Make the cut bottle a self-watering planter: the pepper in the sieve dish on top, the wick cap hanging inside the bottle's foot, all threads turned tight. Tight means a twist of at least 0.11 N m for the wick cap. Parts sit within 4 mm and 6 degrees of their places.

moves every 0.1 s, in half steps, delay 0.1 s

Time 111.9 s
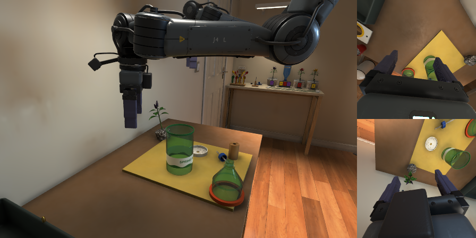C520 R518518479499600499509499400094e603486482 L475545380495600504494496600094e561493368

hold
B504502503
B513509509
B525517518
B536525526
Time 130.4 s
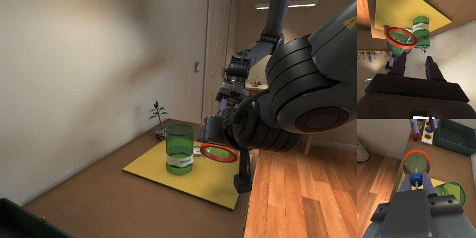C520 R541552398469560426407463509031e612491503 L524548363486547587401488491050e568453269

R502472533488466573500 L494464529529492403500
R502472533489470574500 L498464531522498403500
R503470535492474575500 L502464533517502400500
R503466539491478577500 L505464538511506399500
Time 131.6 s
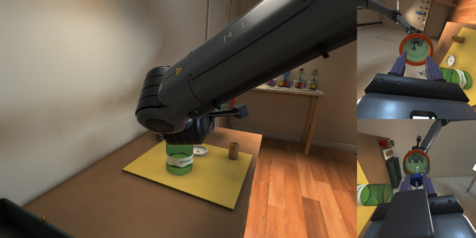C520 R543533420462497408517402496031e611478522 L529532386538503592502600496050e548478289

hold
hold
R500500500498500501500 L508500521
L517498542
L522500555
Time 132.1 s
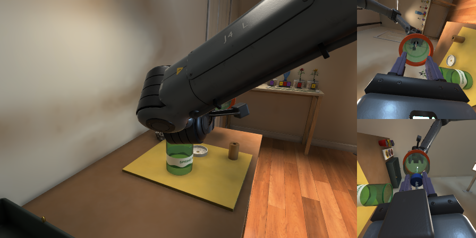C520 R543533420462497408517402497031e611478522 L529532388538503592501600496050e549479290

L522502555500500500523
L516500540
L511500522
L503500508
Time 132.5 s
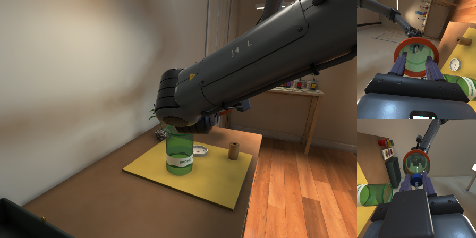C520 R543533420462497408517402497031e611478522 L534532399538503592501600496050e552483294

hold
hold
hold
hold
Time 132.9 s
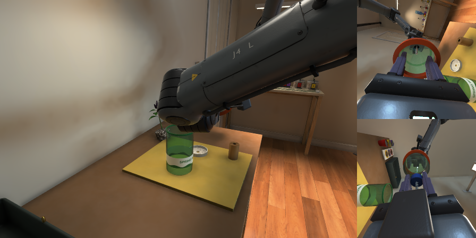C520 R543533420462497408517402497031e611478522 L534532400538503592501600496058e552484295

hold
hold
R500500500494500482500 L500500500507502517500
R500500500486498463500 L500500500515502536500
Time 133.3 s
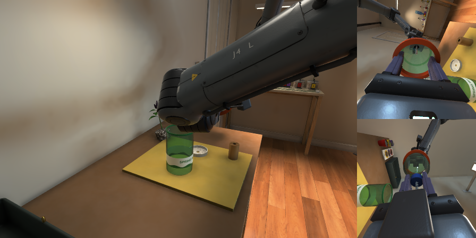C520 R543533420462496408515401497031e611478522 L534532400538503592499600497064e552484295

R500500500477498440500 L500500500525502559500
R502500499468498420500 L500500500531502578500
R502500499463498411500 L500500500534504586500
R499502498463496411500 L500500500537504587500
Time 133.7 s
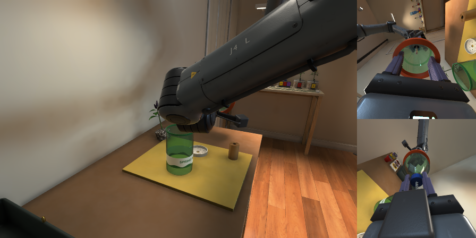C520 R543533420462497408466408517031e613479520 L534532400538503592453587517064e550482293

R500502500463496411500 L498498501538502588500
R500502500462496409500 L500498500538502588500
R502502499464498408500 L500498500538504588500
R500502500464496408500 L498498501538504588500
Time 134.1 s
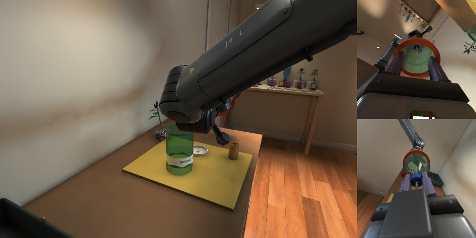C520 R543533420462496408417458536031e617481517 L534533400538503592412531536064e546479291

R500502500462496409500 L498498501538502588500
R500502500463496411500 L500498500538502588500
R502502499465496409500 L500498500538502588500
R502502499464498408500 L498498501540502587500
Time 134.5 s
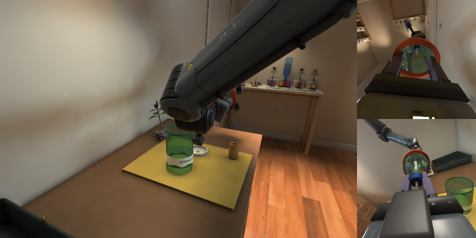C520 R542533420462496408412531535031e621483513 L534533400539504592416459537064e542476289

R502502499464498408500 L498498501538502588500
R500502500462498409500 L498498501538500588500
R500502500462496409500 L496500501540500587500
R502502499463498411500 L497498500540502587500
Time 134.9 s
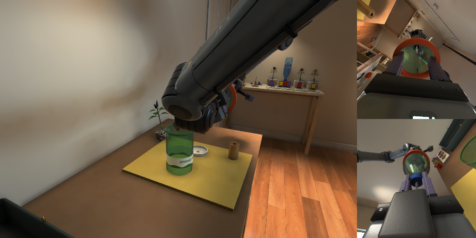C520 R542533420462497408454588516031e624485508 L535533400539504592464409519064e538473288

R502502499463498411500 L498498501538500588500
R502502499462496409500 L498500501538500588500
R502500499462496409500 L498500501540502587500
R502500499462496409500 L497500500539502585500
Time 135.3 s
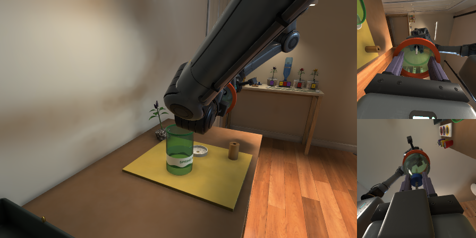C520 R542533420461497408521597488031e627487503 L534532400539503592530405491064e534471288

R502500499461496410500 L499500498537500587500
R500500500462496412500 L497500500538500588500
R500500500463496411500 L497500500538502588500
R501500502465498412500 L500500500536502585500
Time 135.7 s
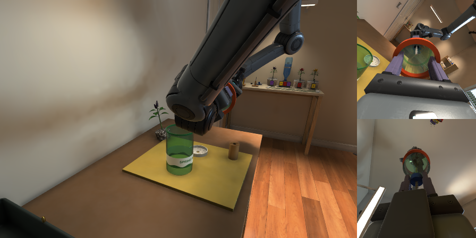C520 R542533419462497408576556467032e628489496 L534532400538503592580450468064e531469288

R502500499472498429500 L500500500529502568500
R502502499480498451500 L500500500518502546500
R500502500489498474500 L500500500510502525500
L500500500504500509500
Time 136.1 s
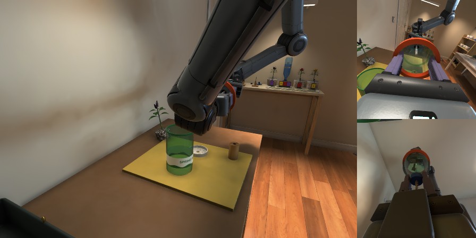C520 R542533419461497408592509461032e630491491 L534532400539503592592495462065e529467288

hold
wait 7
R500500500499500498525
hold
hold
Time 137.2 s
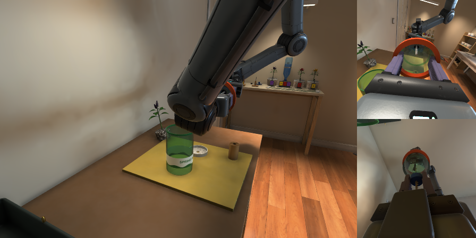C520 R542533419461497408592508461031e630491491 L534532400539503592592496462065e528467288

hold
hold
hold
hold
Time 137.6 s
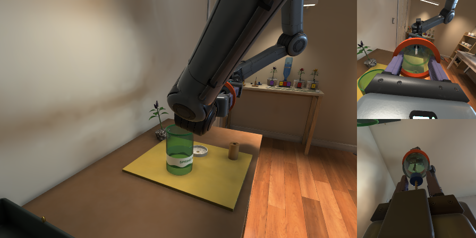C520 R543533419461497408592507461056e630491491 L534532400538503592592497462065e528467288

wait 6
R501500502 L499500498
R508500519 L493498483
R515502538501500502500 L485498464497500500500
R521506554512506514500 L472500461483500504500
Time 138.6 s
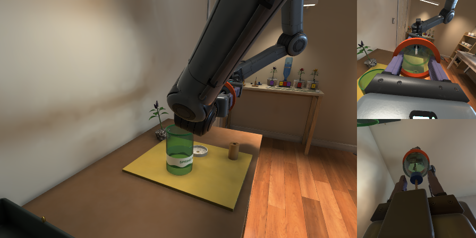C520 R544534422462497408592507461056e631489494 L533532397538503592592497462065e528465286

R520510559526512530500 L462502468466500512500
R511518546546516548500 L461502491455498512500
R499524530562520559500 L460504513450498513500
R495526521571520562500 L461500525449498514500
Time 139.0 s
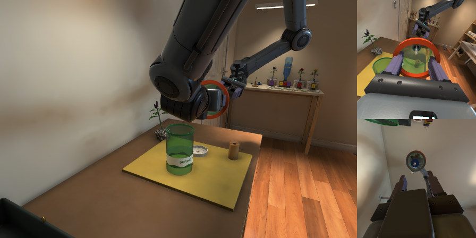C520 R547536432454506411584535459056e638484498 L526533393537526589593494464065e526457282

R494528519576516559500 L461496528448496517500
R493528517581510553500 L458494527448496517500
R493528517584508546500 L458492527448496517500
R493528517585504540500 L454488525448496517500
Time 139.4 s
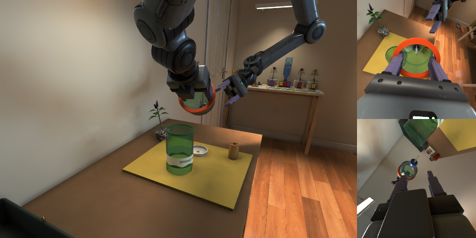C520 R546542437437529428553584487056e650477495 L518532398529562572595492469065e519454285

R494528516586500535500 L450486523450496519500
R493526517589498528500 L444488525452496519500
R497526520590496520500 L446490521457496516500
R498528521590494512500 L466494512474498509500
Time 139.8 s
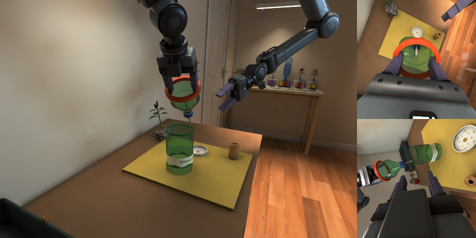C520 R544548441426549455529585545056e658473487 L507530404517588544597494475065e504455301

R498528521586492507500 L490498503
R502524516567492501500 L500502497498500501500
R500518514545496498500
R498510511523498498500
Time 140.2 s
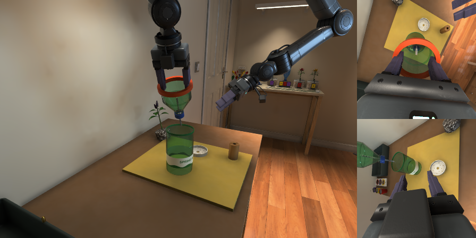C520 R544554445424563485520545587056e661473475 L502529405513593534597495476065e499455309

hold
hold
hold
hold
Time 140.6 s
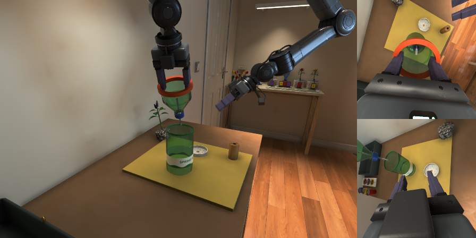C520 R544555446425565491520535591056e660474472 L502529405513593534597496476065e499455309

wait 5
L502512506497504502500
L504528512493508505500
L507544524486518512500
L510558532478526518500
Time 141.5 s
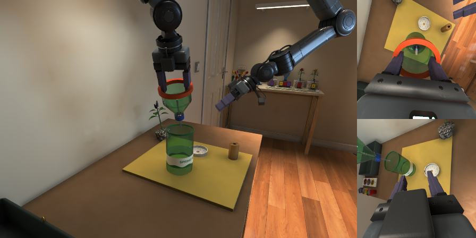C520 R544555446425565491520535591056e660474472 L503532407512594531596497474065e498456312

L512566541474532519500e475518616
L512568538471534518500e474504629
L509570530473532514500e487504620
L507572524478524511500
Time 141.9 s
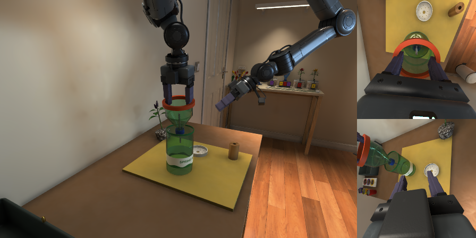C520 R544555446425565491520535591056e660474472 L505546414504599511588502452065e493460336

L505572511487514506500
L504570502
L500558497
L500542500
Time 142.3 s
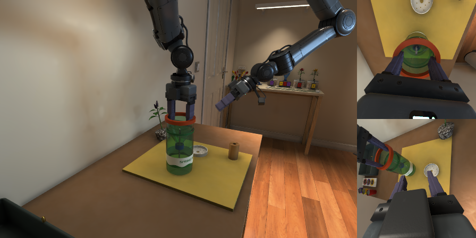C520 R544555446425565491520535591056e660474472 L506564417500600500581500442065e496465351

L498522501
L500510500500500500490
L500504500500500500490
L500504500501500502490
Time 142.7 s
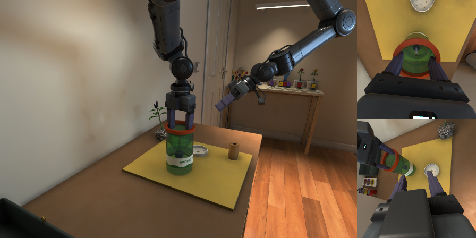C520 R544555446425565491520535591056e660474472 L506568417500600500581500442065e497467351

L500502500
hold
L500500500500500500492
L500500500
